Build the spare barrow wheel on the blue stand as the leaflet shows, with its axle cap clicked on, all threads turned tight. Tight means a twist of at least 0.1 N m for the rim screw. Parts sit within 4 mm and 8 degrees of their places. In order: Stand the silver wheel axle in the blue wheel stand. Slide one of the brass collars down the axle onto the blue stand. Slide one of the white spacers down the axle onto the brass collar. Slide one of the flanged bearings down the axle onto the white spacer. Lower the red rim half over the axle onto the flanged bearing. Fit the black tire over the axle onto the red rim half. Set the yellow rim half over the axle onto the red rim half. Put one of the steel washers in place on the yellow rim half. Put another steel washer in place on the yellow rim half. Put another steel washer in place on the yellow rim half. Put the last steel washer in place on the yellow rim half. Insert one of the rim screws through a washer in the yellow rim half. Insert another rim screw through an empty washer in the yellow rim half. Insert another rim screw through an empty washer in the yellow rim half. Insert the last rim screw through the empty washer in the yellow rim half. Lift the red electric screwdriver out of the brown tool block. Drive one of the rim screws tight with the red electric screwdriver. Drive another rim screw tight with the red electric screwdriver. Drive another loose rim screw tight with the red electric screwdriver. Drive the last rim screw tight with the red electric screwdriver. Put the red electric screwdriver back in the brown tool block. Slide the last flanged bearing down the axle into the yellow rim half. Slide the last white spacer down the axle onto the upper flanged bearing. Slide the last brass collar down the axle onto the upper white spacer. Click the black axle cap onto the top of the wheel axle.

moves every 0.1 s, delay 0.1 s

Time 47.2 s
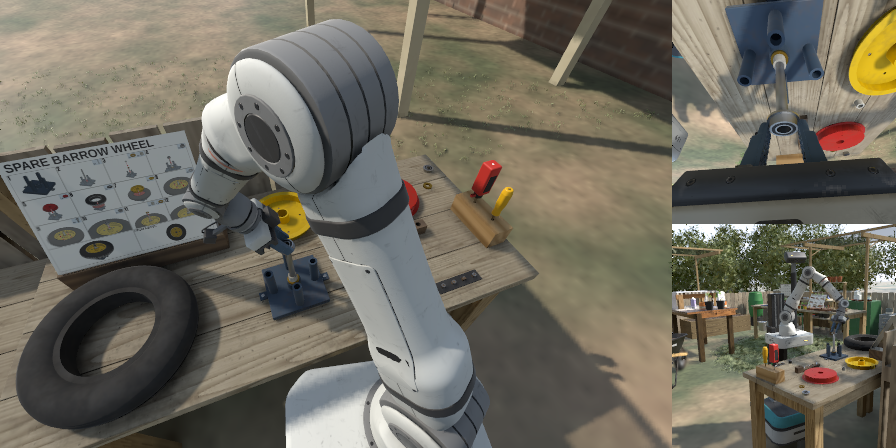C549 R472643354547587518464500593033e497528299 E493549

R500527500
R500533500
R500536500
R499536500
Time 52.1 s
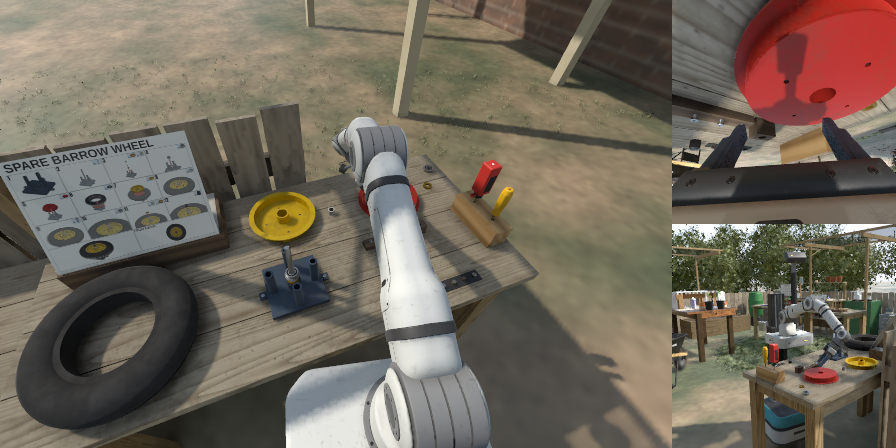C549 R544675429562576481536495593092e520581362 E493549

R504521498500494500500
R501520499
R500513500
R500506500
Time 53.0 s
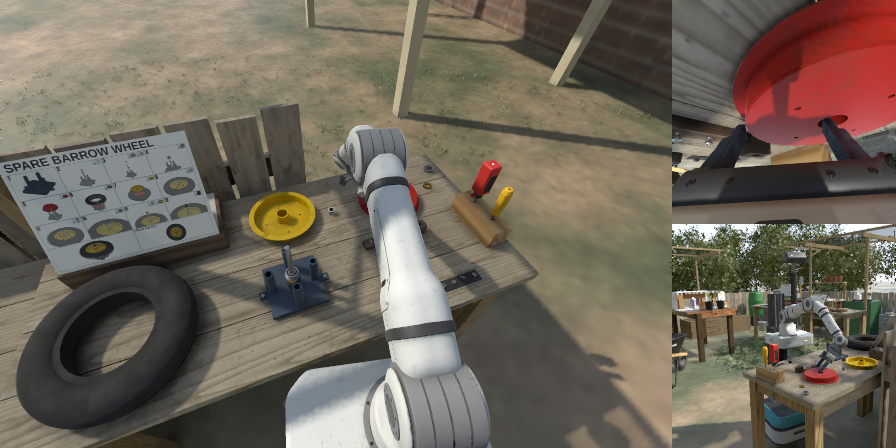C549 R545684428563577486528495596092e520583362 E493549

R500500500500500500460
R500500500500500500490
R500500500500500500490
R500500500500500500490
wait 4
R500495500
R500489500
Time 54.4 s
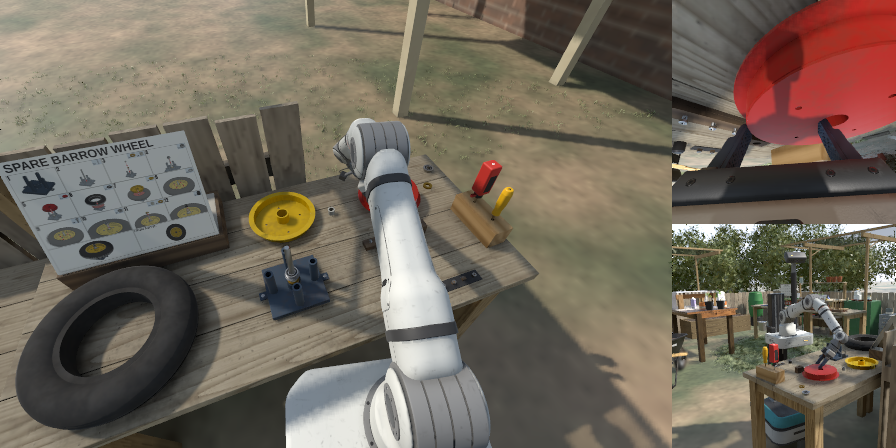C549 R544676428562577485528496596081e520578360 E493549

R481446478
R474450471501501500500
R469456466501502500500
R465462462501502499500
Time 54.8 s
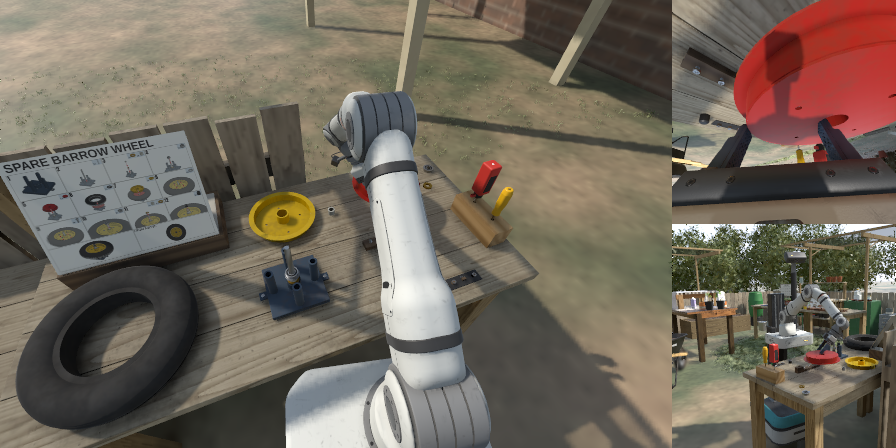C549 R537655419562577485529495595081e517560350 E493549

R463468459500502499500
R461472457500502499500
R460476456501502500500
R459479455501502500500
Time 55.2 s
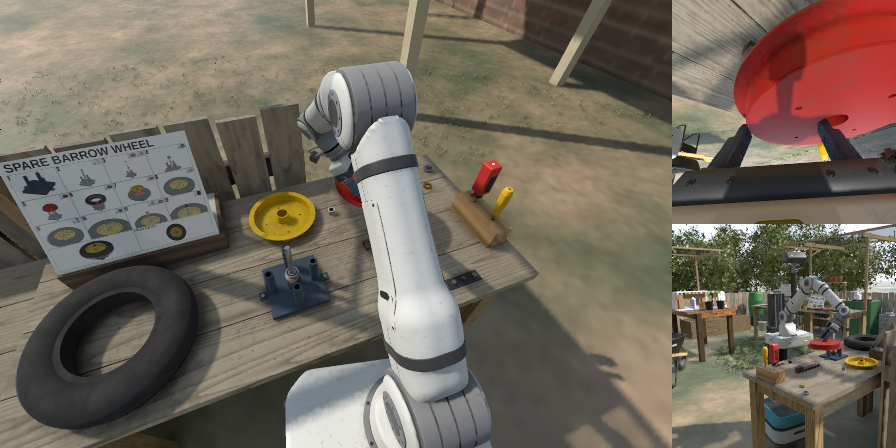C549 R521640401562577483532495595081e511545336 E493549

R458482454500502500500
R458485454500502500500
R458486453501502499500
R458487453501503499500
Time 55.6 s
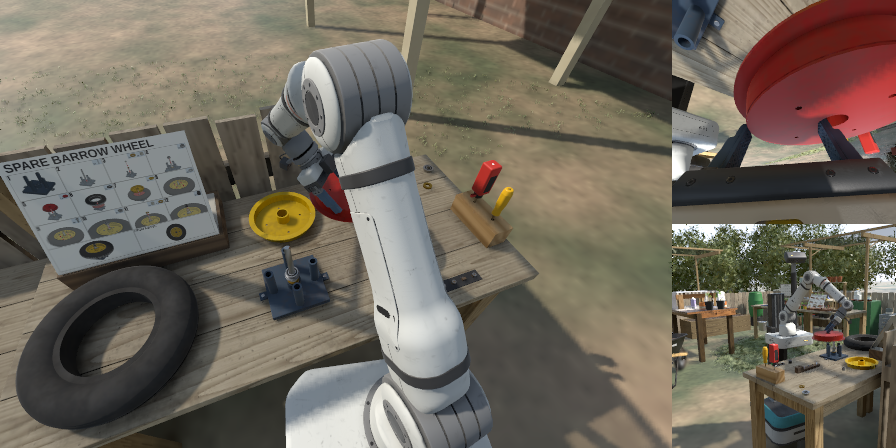C549 R504633382561577481535496594081e505537323 E493549

R457488453
R457490454500502500500
R457492453500502500500
R458495454501502500500
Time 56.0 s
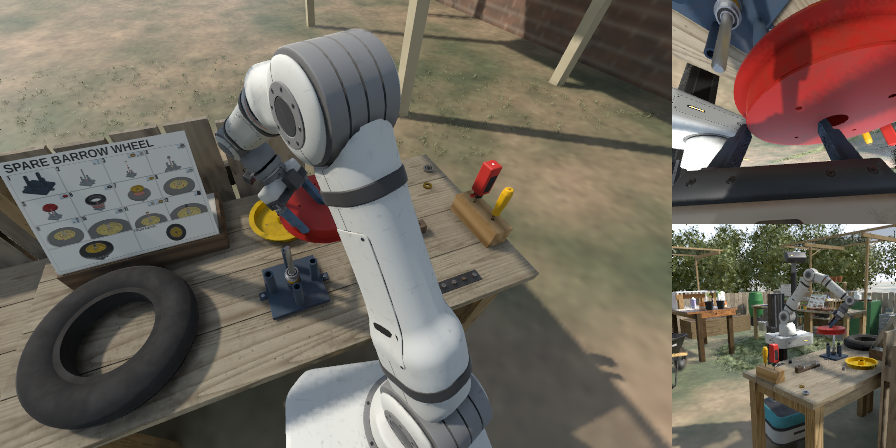C549 R486628361561577479538495593081e499532312 E493549

R462501458501502499500
R467507464500502499500
R477511475
R487512486501501500500
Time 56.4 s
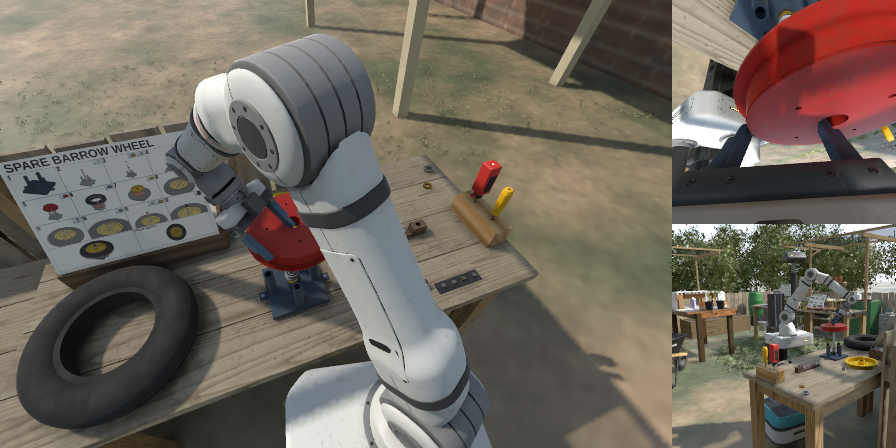C549 R469628343560577478540495591081e493531305 E493549

R495508494
hold
hold
hold
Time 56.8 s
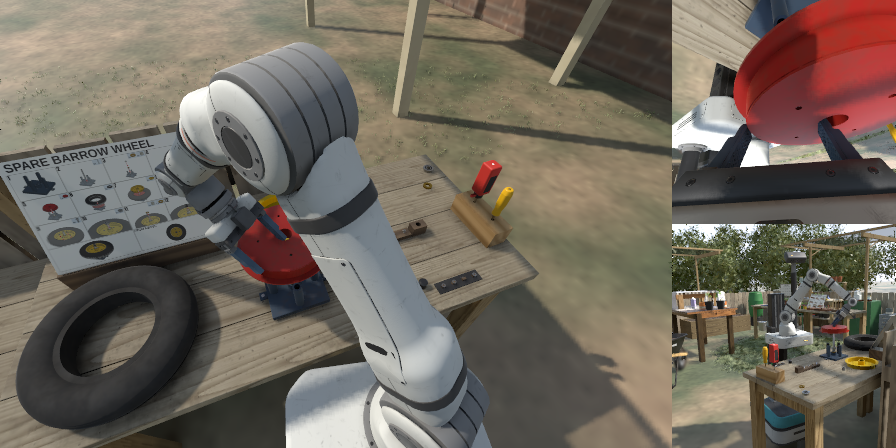C549 R466632339560577477541495591081e490533304 E493549

R498504497503500498500
R497509495505500496500
R497513496
R499516498
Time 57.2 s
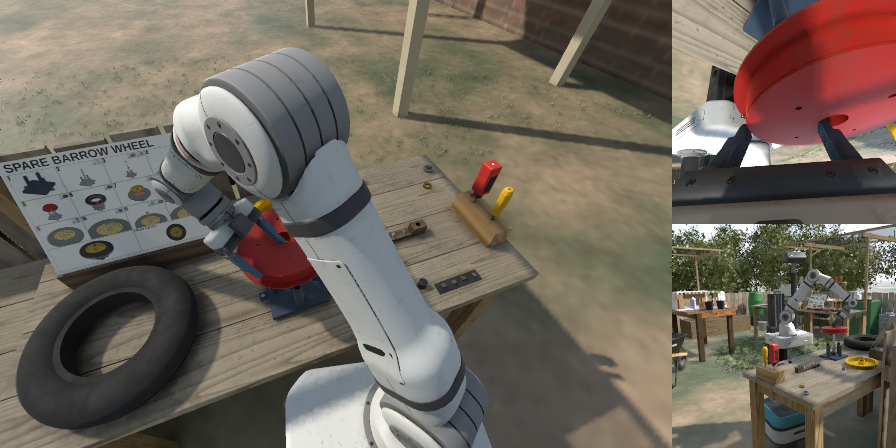C549 R465635338562576480541491591081e489533304 E493549

R501517500
R500517500
R500517500
R500518500
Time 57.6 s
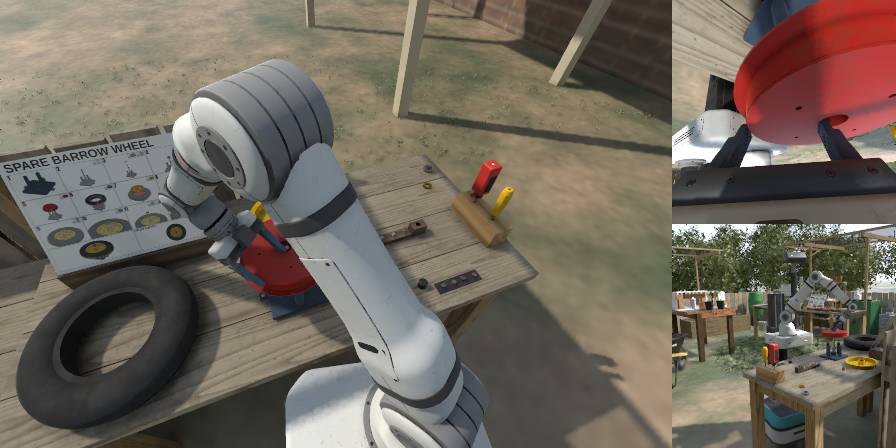C549 R465643338562576480541491591081e485536306 E493549

R500520500
R500522500
R500523501
R500522501
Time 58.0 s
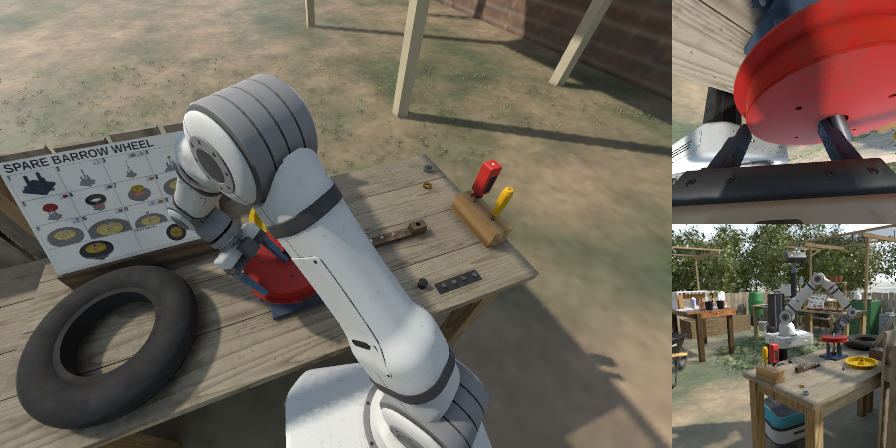C549 R466653338562576480541491591081e481540309 E493549

R500518500
R500513500
R500506500
hold
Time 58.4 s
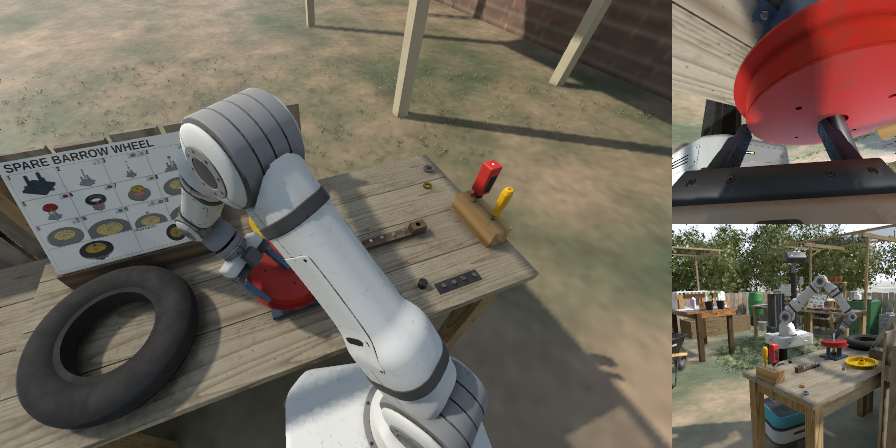C549 R466661338562576480541491591081e478545312 E493549

hold
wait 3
R501500501
R501502501
R501503501501499499500
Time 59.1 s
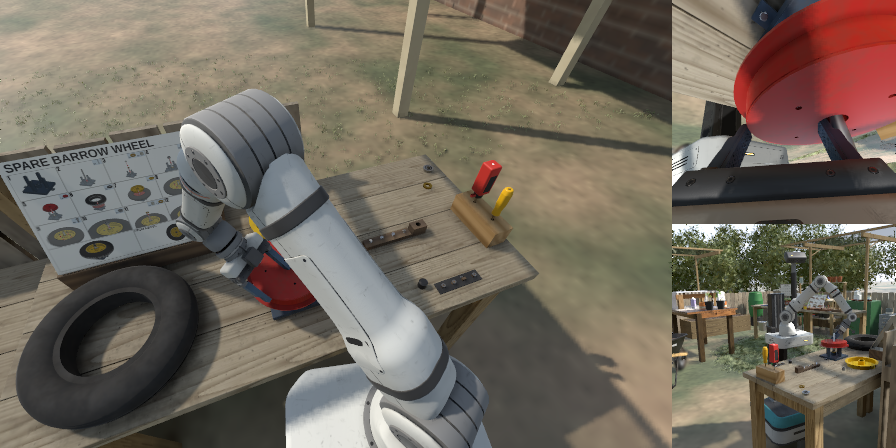C549 R466661338562576480541491591081e477545312 E493549

R501503501
R501503500
R501502500
R501501501
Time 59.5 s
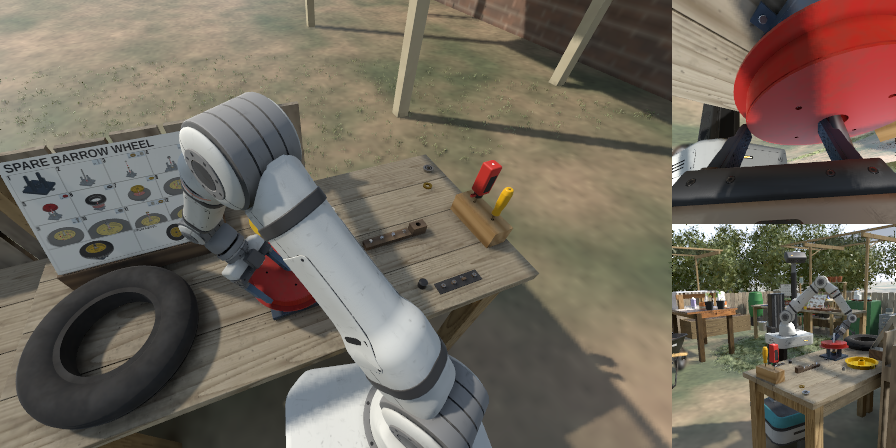C549 R466663338562576480540491591081e477546313 E493549

hold
R501500502
R501501502
R501501501501500499500
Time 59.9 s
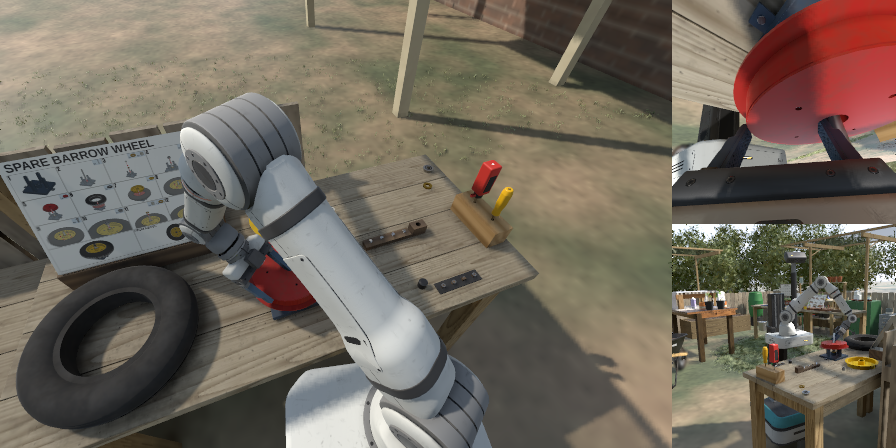C549 R466664339562576481540491591081e477547313 E493549

hold
R499499499
R499500499
R500501500500500500500
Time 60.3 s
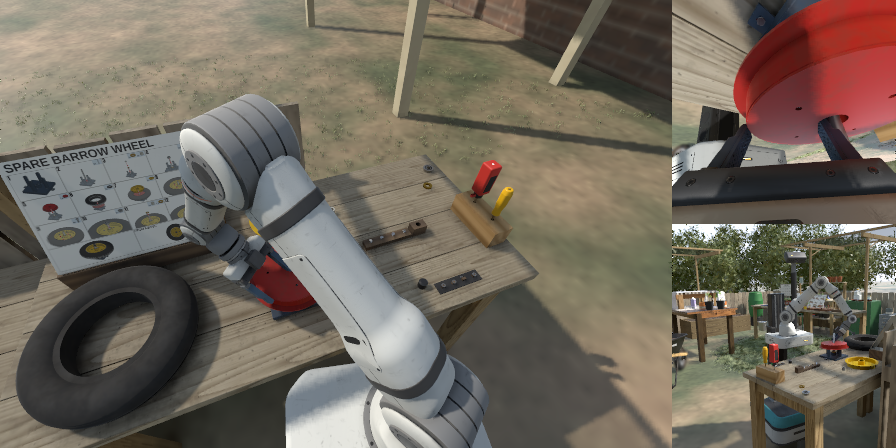C549 R466664339563575481540490591081e476547314 E493549

R500501500
R500502500
R500502500
hold
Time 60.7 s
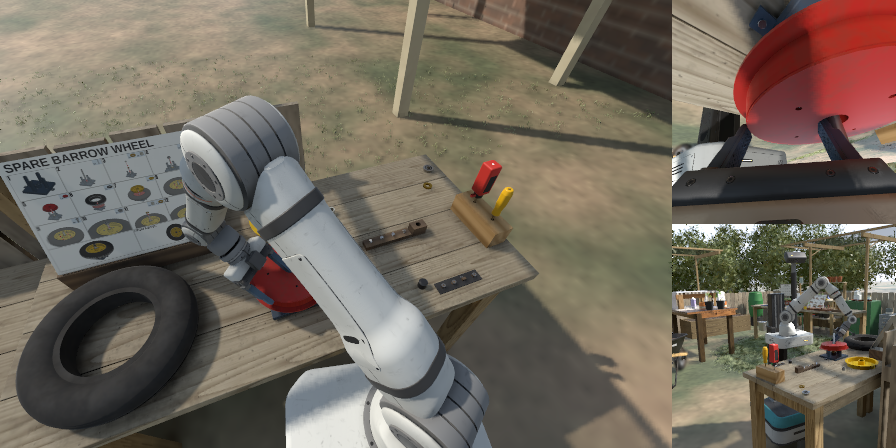C549 R466666339562576480540491591081e476548314 E493549

hold
R500501499500500500510
R500501499500500500504
hold
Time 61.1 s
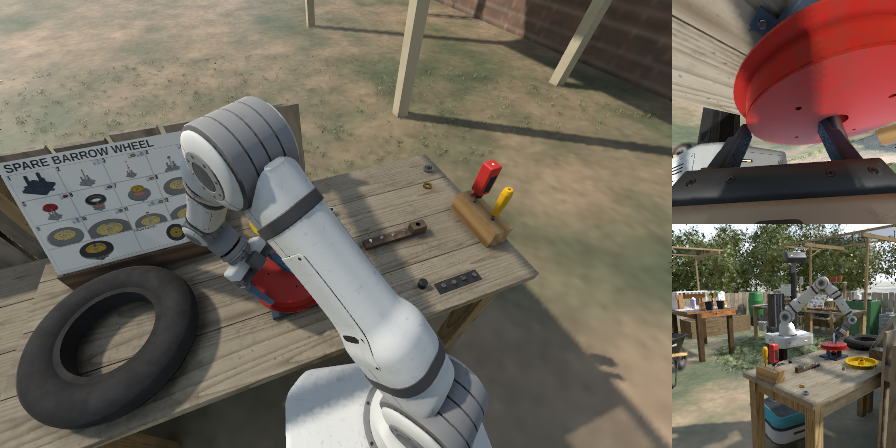C549 R466666339562576479540492591081e476548314 E493549

R500500499
R500494499
R499487498
R493480496
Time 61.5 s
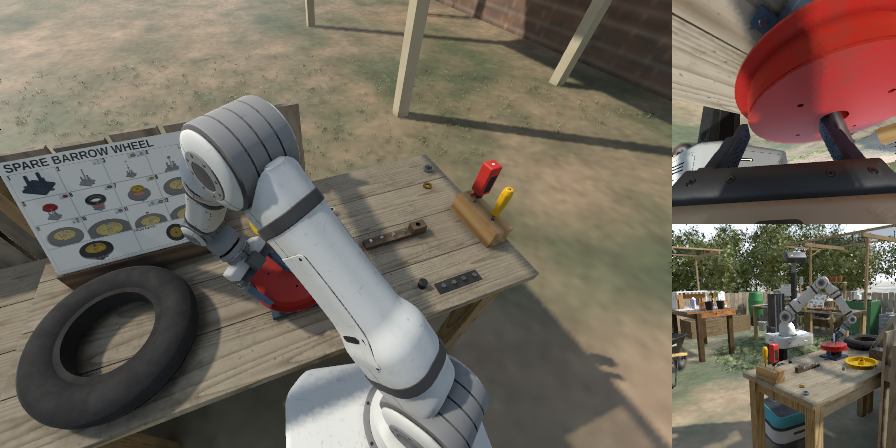C549 R466664338562576480540491591085e476548314 E493549

R485475495500500501525
R473475498501499504500
R461478502502498507500
R447487506504498511500
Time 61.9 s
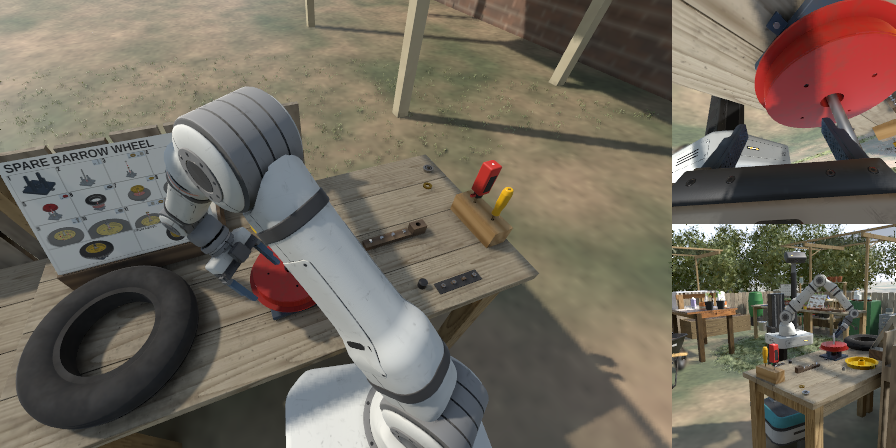C549 R457654337559578481539492592095e477543309 E493549

R436496509505497515500
R432503510504496516500
R431506511504496517500
R430508511504497517500
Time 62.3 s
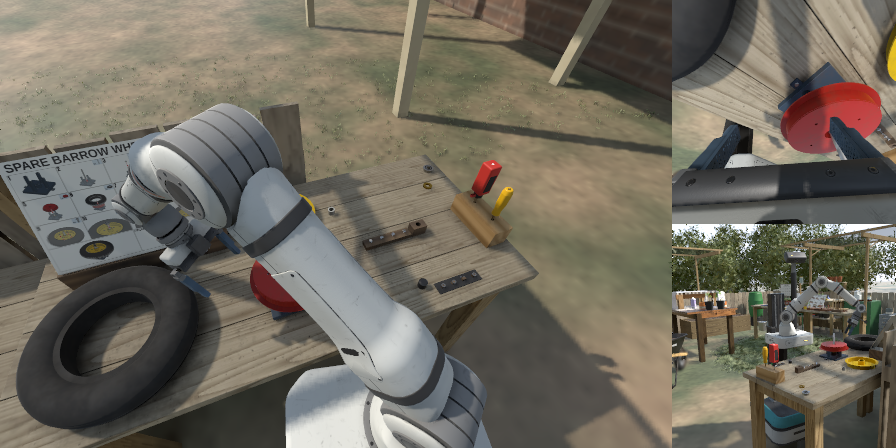C549 R430653341542590489536495593110e472546307 E493549

R430509510504497517500
R430511510504496517500
R431512510504496517500
R437513510504497516500
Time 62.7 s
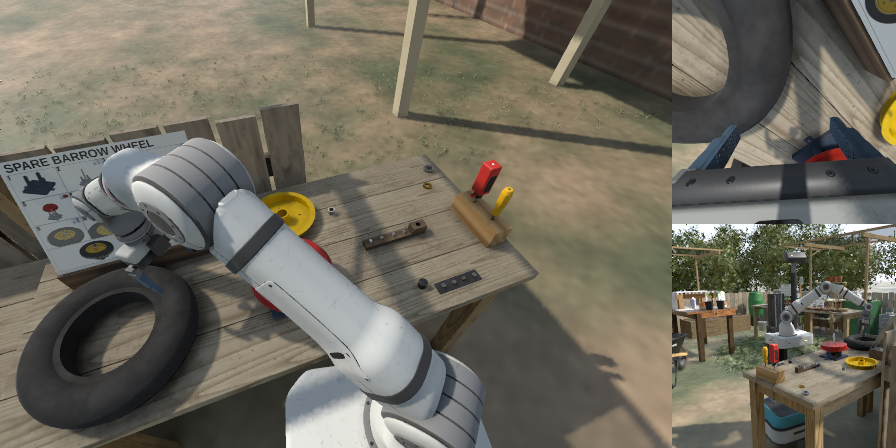C549 R399657345519598496532498595110e463556307 E493549

R444515508503497514500
R460514506502498510500
R476513504502499507500
R489507503
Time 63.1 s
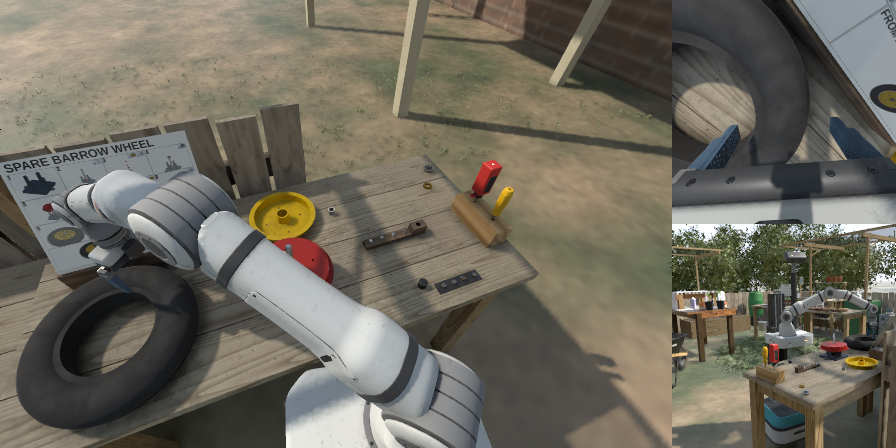C549 R379663348502600500529500596110e455568308 E493549

hold
hold
R500500500
R500501500
R500507500
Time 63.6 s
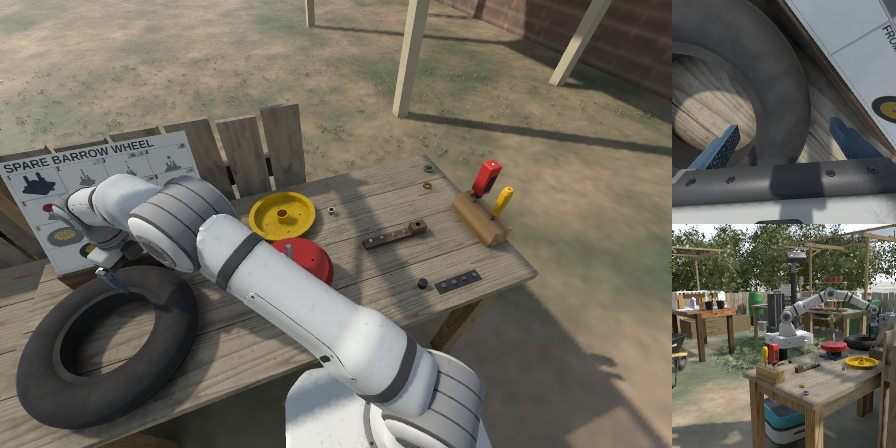C549 R377664348500600501529499596110e454570309 E493549

R501515500
R501523500499500500500
R501529500
R501531500
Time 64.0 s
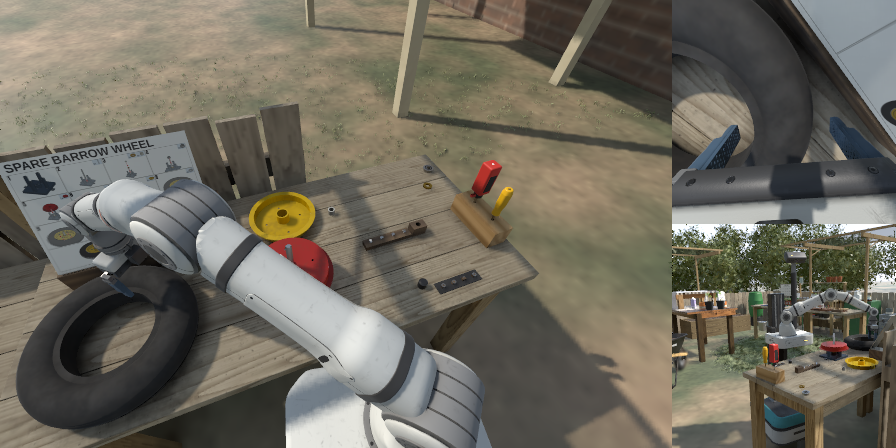C549 R377670348500600500529500596110e453573309 E493549

R501530500500500501500
R500524500
R500518500
R500512500
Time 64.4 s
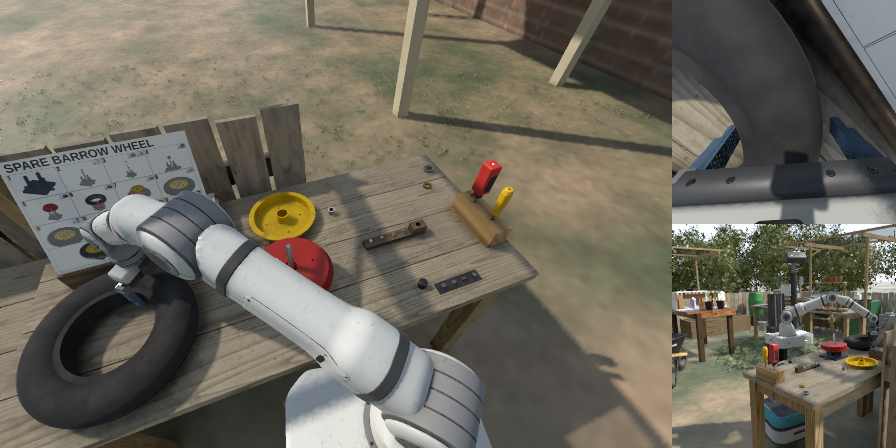C549 R377683348500600500529500596110e451579311 E493549

R500509500
R500505500
hold
hold
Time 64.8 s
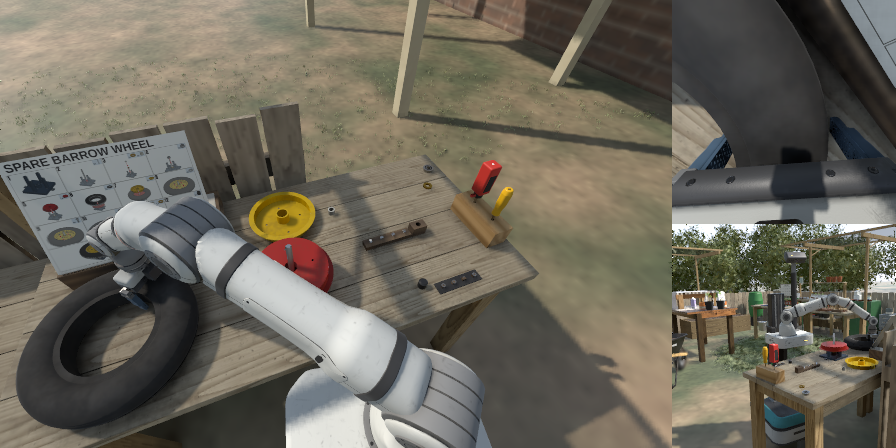C549 R377687348500600500529500596110e450582311 E493549

R500499500500500500460
R500499500500500500460
R500499500500500500460
R500500500500500500460
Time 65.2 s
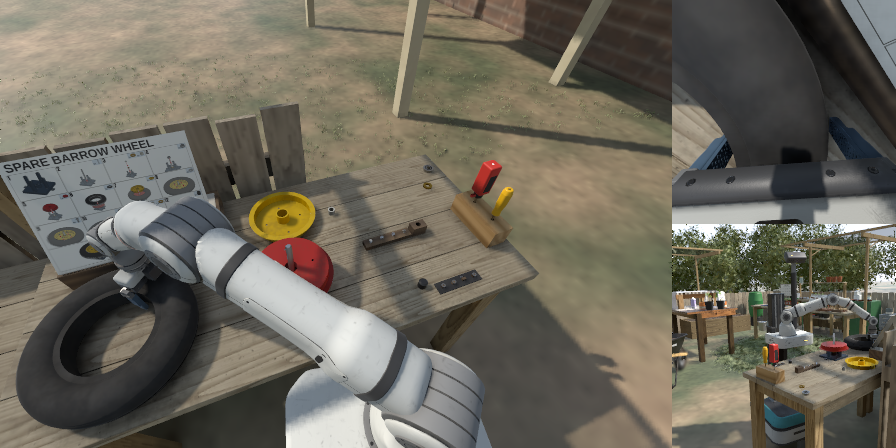C549 R377687348500600500529500596104e450581311 E493549

R500500500500500500460
R500500500500500500460
R501500500500500500490
R500500500500500500490
R500500500500500500490
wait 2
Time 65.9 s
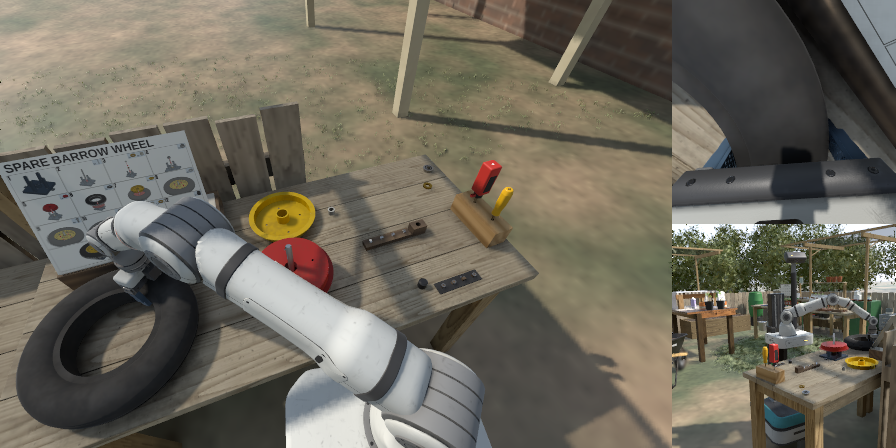C549 R377687348500600500529500596088e450582311 E493549

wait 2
R500493499503500499500
R500485498506500498500
R499473497510500497500
R499465495513500496500
R498459493516500495500
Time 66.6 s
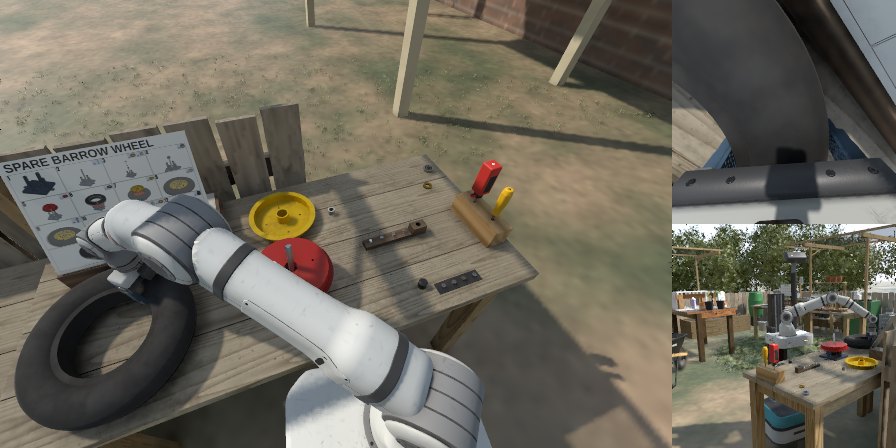C549 R377681347502600507529493595088e450577308 E493549

R497452491517499495500
R496451488518499495500
R496452486517500495500
R495454483517500495500
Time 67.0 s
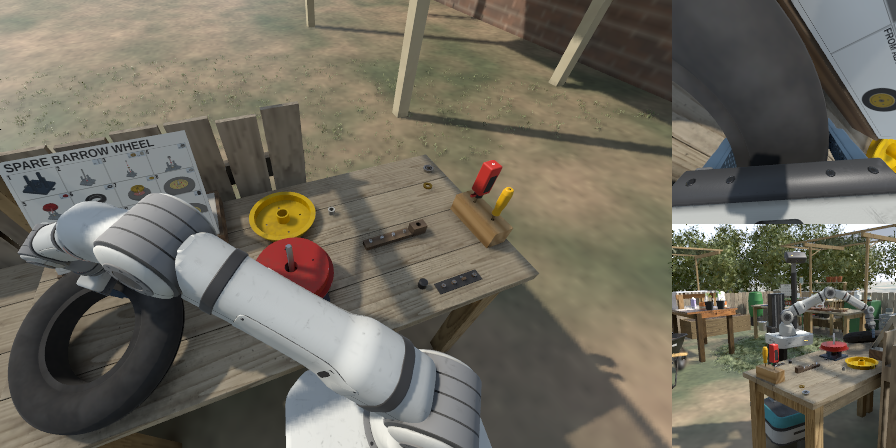C549 R376663343509595531527467591088e451567297 E493549

R494456481517500495500
R493458478517500495500
R494459478516500495500
R497460481514500496500
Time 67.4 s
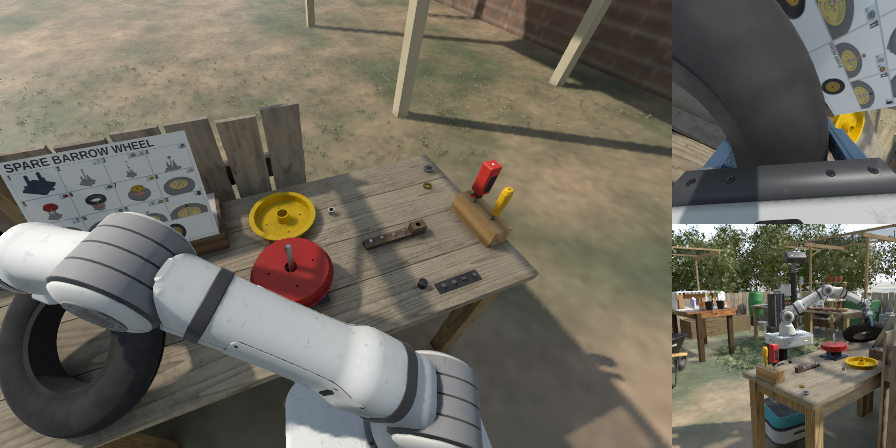C549 R373645335516582554524443579088e450564286 E493549

R503462487511499497500
R517467503505499499500
R532472517
R541475524492500502500
